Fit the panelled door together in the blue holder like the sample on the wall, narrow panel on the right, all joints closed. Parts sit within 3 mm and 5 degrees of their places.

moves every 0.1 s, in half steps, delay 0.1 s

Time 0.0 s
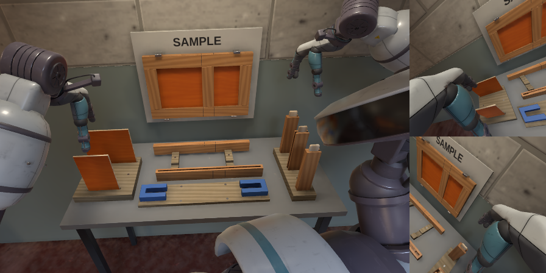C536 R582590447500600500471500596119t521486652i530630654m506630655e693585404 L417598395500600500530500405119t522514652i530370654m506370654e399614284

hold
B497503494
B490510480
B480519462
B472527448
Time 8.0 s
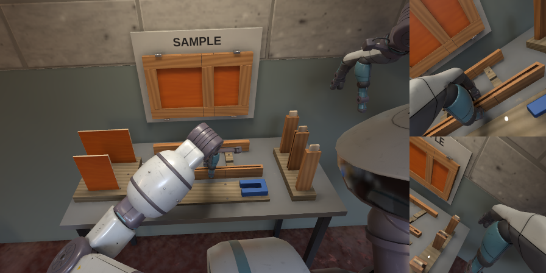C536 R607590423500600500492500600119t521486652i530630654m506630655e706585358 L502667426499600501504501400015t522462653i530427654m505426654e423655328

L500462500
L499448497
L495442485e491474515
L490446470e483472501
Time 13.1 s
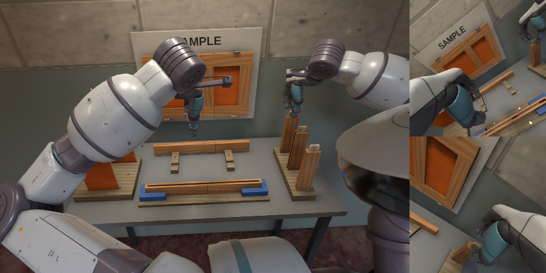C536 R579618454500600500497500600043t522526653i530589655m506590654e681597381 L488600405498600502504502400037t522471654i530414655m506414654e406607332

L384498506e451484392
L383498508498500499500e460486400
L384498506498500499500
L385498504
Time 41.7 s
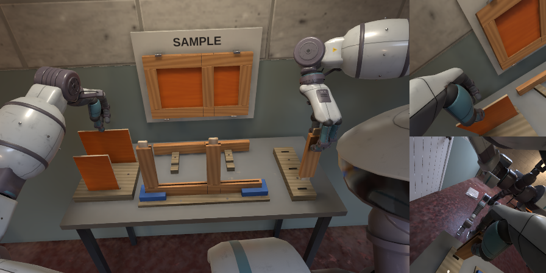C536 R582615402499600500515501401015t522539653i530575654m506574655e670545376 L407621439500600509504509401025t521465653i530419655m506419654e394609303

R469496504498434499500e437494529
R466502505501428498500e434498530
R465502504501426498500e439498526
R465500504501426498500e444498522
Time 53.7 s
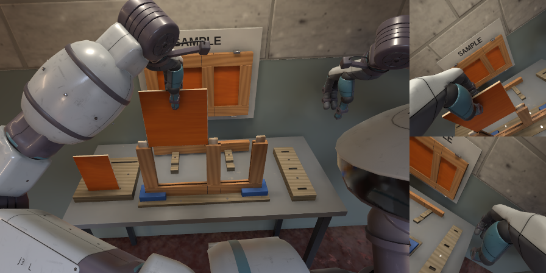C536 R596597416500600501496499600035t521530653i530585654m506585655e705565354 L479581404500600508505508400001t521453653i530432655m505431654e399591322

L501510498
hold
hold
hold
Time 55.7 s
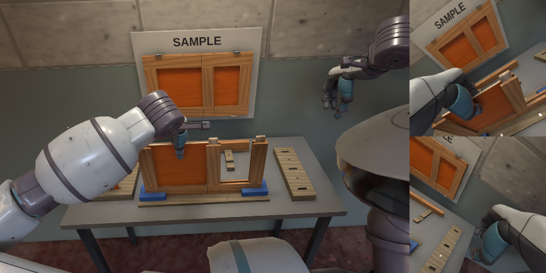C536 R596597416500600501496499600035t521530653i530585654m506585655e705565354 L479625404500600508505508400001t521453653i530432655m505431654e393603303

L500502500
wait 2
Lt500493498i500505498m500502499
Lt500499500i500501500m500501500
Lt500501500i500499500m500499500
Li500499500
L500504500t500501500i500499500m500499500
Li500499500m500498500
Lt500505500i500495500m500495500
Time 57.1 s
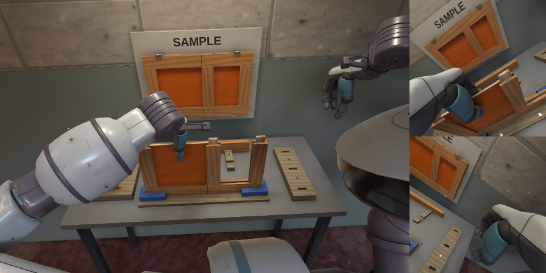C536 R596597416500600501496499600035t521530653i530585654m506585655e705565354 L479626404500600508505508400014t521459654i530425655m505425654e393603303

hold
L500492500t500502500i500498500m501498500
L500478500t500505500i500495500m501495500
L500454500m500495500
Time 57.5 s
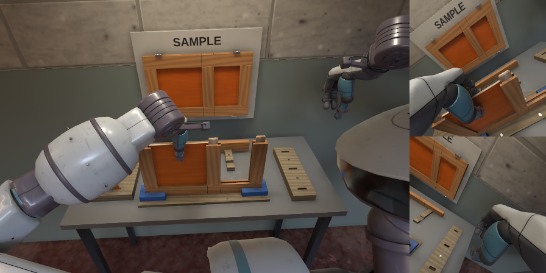C536 R596597416500600501496499600035t521530653i530585654m506585655e705565354 L479625404500600508505508400016t521460654i530424655m506423654e393603303

L500428500
L494410501
L485402502
L460418501
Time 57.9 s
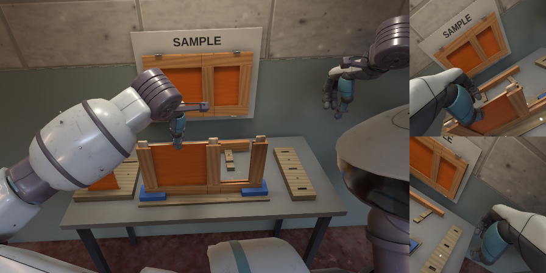C536 R596597416500600501496499600035t521530653i530585654m506585655e705565354 L478610404500600508505508400024t521464654i530420655m506419654e394601306

L429446501e487472457
L403476501500502500500
L387492501
L382502500
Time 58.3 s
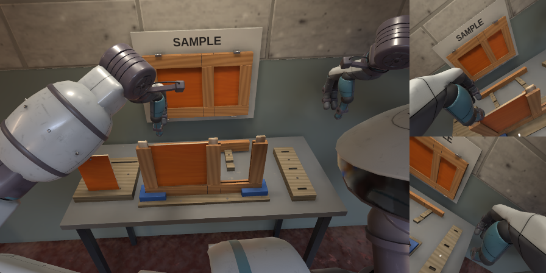C536 R596597416500600501496499600035t521530653i530585654m506585655e706565354 L463600404500600508505508400025t521464654i530420655m506419654e392596300

L380504501
L381504502
L381506502
L381506502502500501500
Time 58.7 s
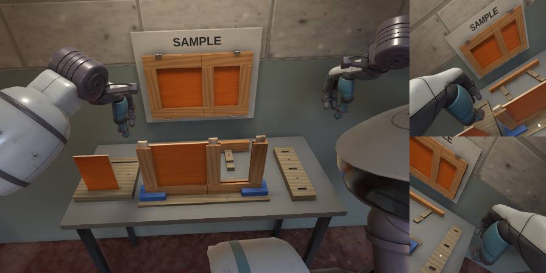C536 R596597416500600501496499600035t521530653i530585654m506585655e706565354 L436601404500600508504508400025t521464654i530420655m506419654e389591278

L383506503
L390516503503500499500
L405536502
L429562501
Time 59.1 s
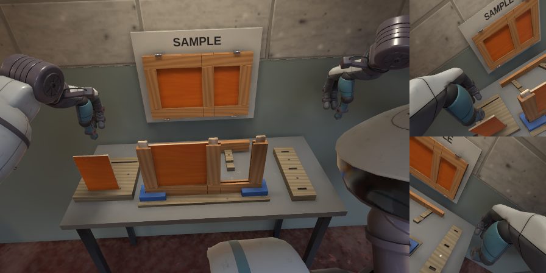C536 R596597416500600501496499600035t521530653i530585654m506585655e706565354 L416603404500600509504509400025t521464654i530420655m506419654e389589270

L462580500
L487578499
L498560499
L500534500
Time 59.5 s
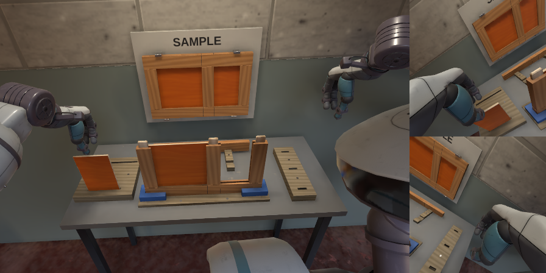C536 R596597416500600501496499600035t521530653i530585654m506585655e706565354 L409618404500600509504509400025t521464654i530420655m506419654e389586263

hold
hold
hold
L500508500
L500520500499500502500e499506502
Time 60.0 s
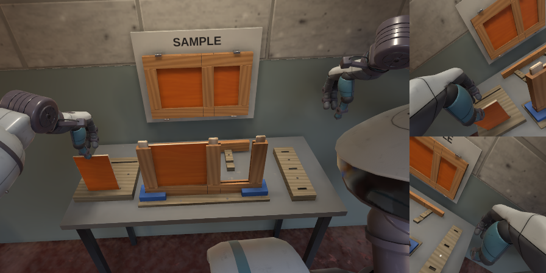C536 R596597416500600501496499600035t521530653i530585654m506585655e705565354 L409621404500600509504509401025t521464654i530420655m506419654e389585262

L502538501e498510499
L501550503
L500556500
L498552499t500496500i500504500m500502500
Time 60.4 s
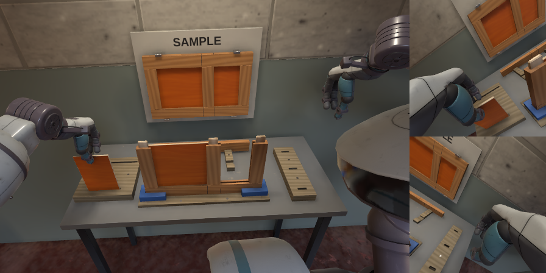C536 R596597416500600501496499600035t521530653i530585654m506585655e705565354 L409627404499600509504509400025t521464654i530420655m506419654e389586262

L500540500t500493500i500507500m500505500
L500528500t500493500
Lt500494500i500507500m500505500
L500504500t500495500i500507500m500505500
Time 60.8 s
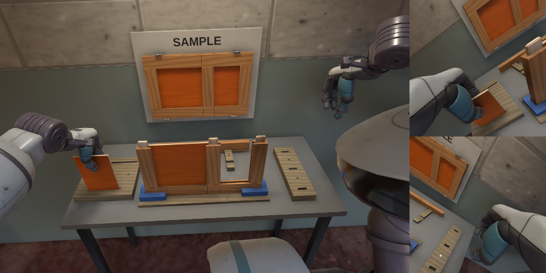C536 R596597416500600501496499600035t521530653i530585654m506585655e706565354 L409636404499600509504509400014t521459654i530425655m506423654e389586261

Lt500495500i500507499m500505500
Lt500495500i500507499m500505500
Lt500499499i500502499m500505500
Lt500500499m500505500
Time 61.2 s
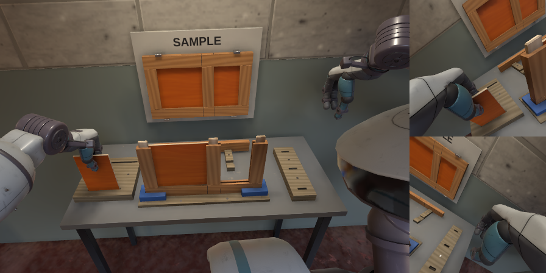C536 R596597416500600501496499600035t521530653i530585654m506585655e705565354 L409636404499600509504509400004t521454654i530432655m506429655e389586261

L500502500t500497499i500503499m500502500
Lt501491498i500506499m500500499
Lt501485496i499509497m500501498
L500494500t502482495i499511496m501504498
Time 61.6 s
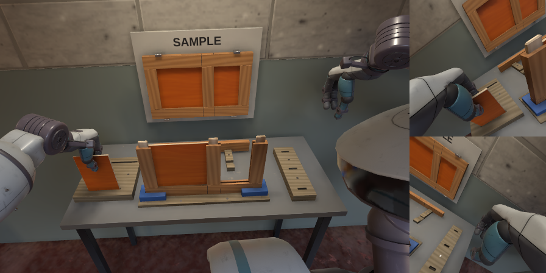C536 R596597416500600501496499600035t521530653i530585654m506585655e705565354 L409636404499600509504509400002t521455654i530432655m505432655e389586261

L500480500
L500458500t502484495
L499432497i500512496
L500410500
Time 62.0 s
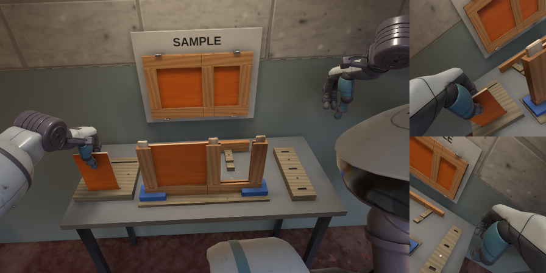C536 R596597416500600501496499600035t521530653i530585654m506585655e705565354 L409633404499600509504509400001t521453654i530432655m506431655e389586261

L501394506
L501386510
L502380513
L509382512
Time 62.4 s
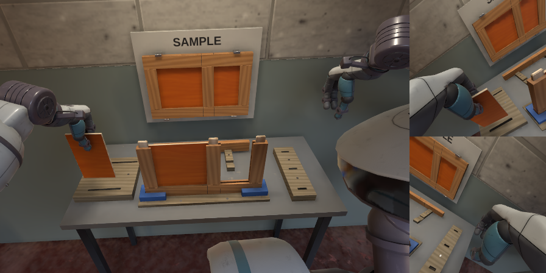C536 R596597416500600501496499600035t521530653i530585654m506585655e705565354 L409613405499600509504509401001t521453654i531433655m506431655e389587265

L521384511
L542392512
L563402513497500501500e504512592
L585422510
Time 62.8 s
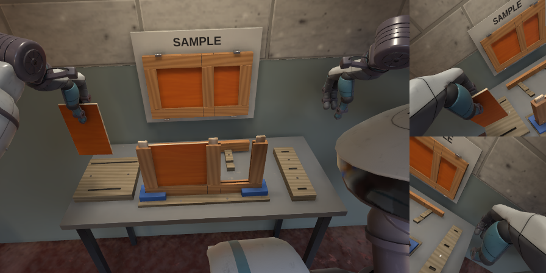C536 R596597416501600501496499600035t521530653i530585654m506585655e705565354 L413589407500600509504509401001t521453654i531433655m506431655e389591278

L601440508
L612460505
L616474506
L617486504497500501500
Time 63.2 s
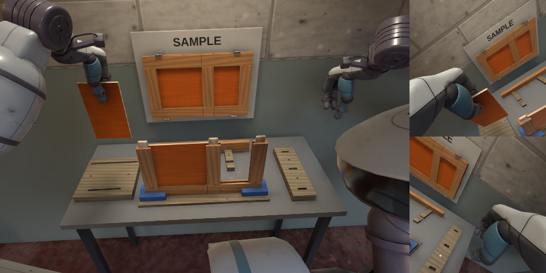C536 R596597416501600501496499600035t521530653i530585654m506585655e705565354 L432577409500600508504508400001t521453654i531433655m506431655e391591296

L617488504e524496583
L620488503e527492582
L620488503498500499500e532486585
L618488502
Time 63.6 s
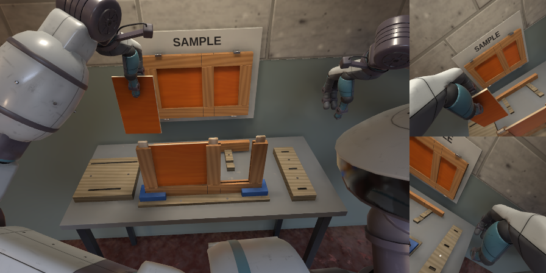C536 R596597416501600501496499600035t521530653i530585654m506585655e705565354 L456574410499600507504507400001t521453654i531433655m506431655e396591313

L617488504
L618488502498502499500e546470585
L618488502e545452572
L618488502497500501500e544434562
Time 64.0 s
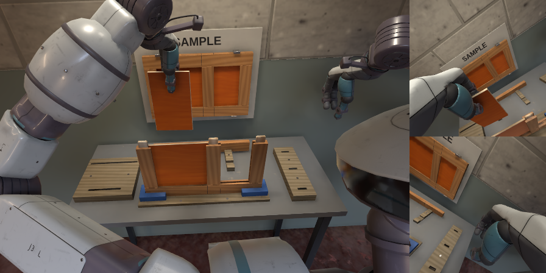C536 R596597416501600501496499600035t521530653i530585654m506585655e705565354 L480572411500600506504506400001t521453654i531433655m506431655e404587331

L619488501e547436562
L615492496498500499500e548432551
L611498488e543434541
L599502481e539438531
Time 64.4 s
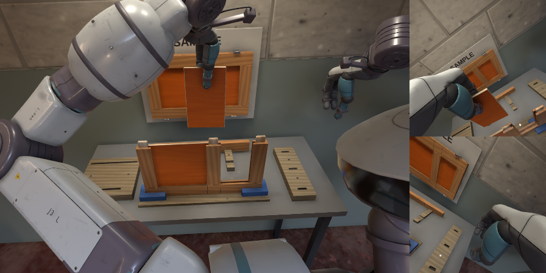C536 R596597416501600501496499600035t521530653i530585654m506585655e705565354 L504570411500600505504505400001t521453654i531433655m506431655e414574343

L586506475e538454530
L563510478
L538518484t503485495m500505497
L516518493
